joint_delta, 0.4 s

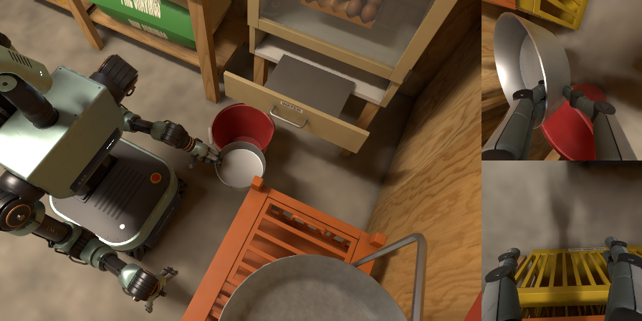R joints 6 0 108 0 -114 -90, 432 -238 306, 0 0 -100, 0 100 0, 126, tips 0 -75 146, 12 74 147, -12 74 147. L joints -35 -5 139 -14 -65 15, 366 275 340, 60 20 -77, -74 -24 -63, 0, tips 0 9 144, 12 -7 147, -12 -8 146. Torso joints 206. Camera 737 -161 1587, -21 36 -91, 88 48 -2

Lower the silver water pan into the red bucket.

R499501500501501500500 L497497498497510499500t500484493i500523487m500520488 T495
